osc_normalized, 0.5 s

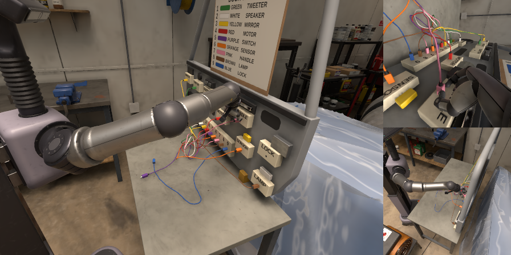R 661 -352 306, 53 -43 -73, 46 87 -17, 7, tips 18 25 90, 15 51 92, 5 38 53, -8 35 48. Base. Camera -62 -671 673, 69 55 -48, 63 -77 3

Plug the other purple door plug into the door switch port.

[-0.252, 0.144, 0.186, 0.000, 0.000, 0.000, 0.60, -0.019, -0.022, 0.000, -0.006, 0.043, 0.000, 0.000, -0.007, 0.053, 0.000, -0.011, 0.041, 0.000, 0.000, 0.000]
